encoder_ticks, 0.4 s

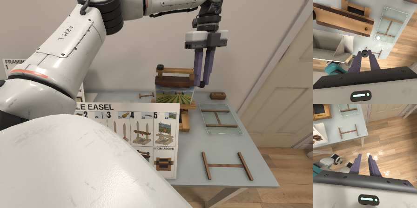R joints 97 69 -58 135 -74 101 -134, 347 -236 324, 32 14 -94, 39 -92 0, 28. L joints 116 35 -112 64 -53 95 91, 530 232 291, -15 -23 -96, 90 -44 -3, 27. Torso joints 362. Base. Head 46 43. Camera 128 60 556, 51 52 -68, 72 -70 0
3156,2834,1391,3584,1206,3195,523,28,3368,2446,771,2779,1450,3132,3087,27,362,0,0,2048,2568,2538

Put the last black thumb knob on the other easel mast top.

3156,2834,1391,3585,1206,3195,523,28,3410,2439,753,2702,1459,3145,3217,0,362,0,0,2048,2566,2538
